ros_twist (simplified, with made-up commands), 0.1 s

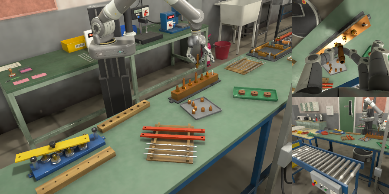R 136 584 198, 1 6 -100, 10 99 6, 9, tips 0 -17 174, 30 103 173, 0 15 177, -30 95 176. Base. Camera 1590 191 801, -87 2 -50, 7 99 -9

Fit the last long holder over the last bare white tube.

twist: {linear: {x: -0.102, y: 0.220, z: -0.011}, angular: {x: 0.00, y: 0.00, z: 0.00}}
gripper: {position: 0.000}
thumb: {thumb_x: 0.000, thumb_y: 0.000, thumb_z: 0.000}
index: {index_x: 0.000, index_y: 0.000, index_z: 0.000}
middle: {middle_x: 0.000, middle_y: 0.000, middle_z: 0.000}
ring: {ring_x: 0.000, ring_y: 0.000, ring_z: 0.000}
cmd_vel: {linear: {x: 0.000, y: 0.000}, angular: {z: 0.00}}
